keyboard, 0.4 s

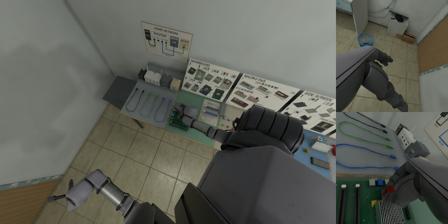R 90 921 361, 0 100 -1, -54 0 84, 13, tips 15 33 124, 22 61 125, 5 61 125, -12 43 56, -28 40 51. L -513 709 -184, -70 65 30, 2 -41 91, 96, tips 15 12 123, 26 -105 124, 5 -106 125, -16 -106 122, -40 -102 103. Base. Camera 991, 0 93 36, 100 0 0

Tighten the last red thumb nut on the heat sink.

R> a1 w1 e45 x13
